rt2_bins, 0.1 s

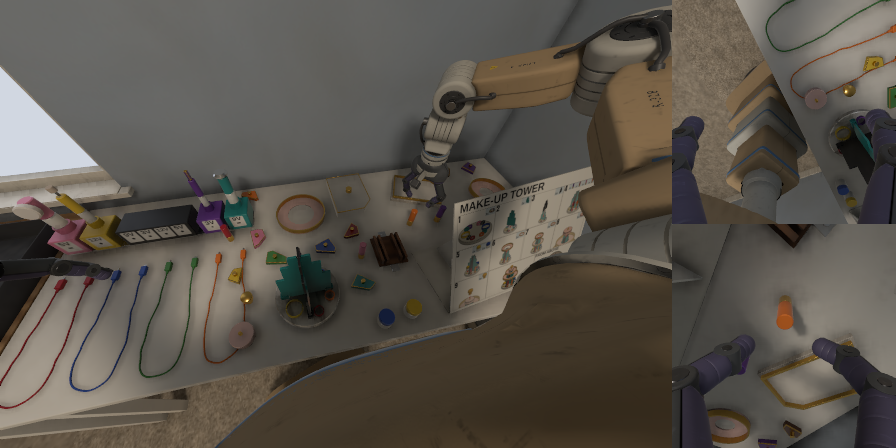R 383 -478 131, 3 -11 -99, 94 33 -1, 46, tips 0 -32 146, 0 31 147. L 309 228 321, 0 0 -100, 76 -65 0, 126, tips 0 75 146, 0 -74 147. Base. Head -29 52. Camera 86 -38 609, 54 -30 -79, -48 -88 0

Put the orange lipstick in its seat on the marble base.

0 128 127 124 128 127 127 161 128 128 128 128 128 128 128 128 128 128 128 128 0 128 128 128 128 128 128 128 128 128 128 128
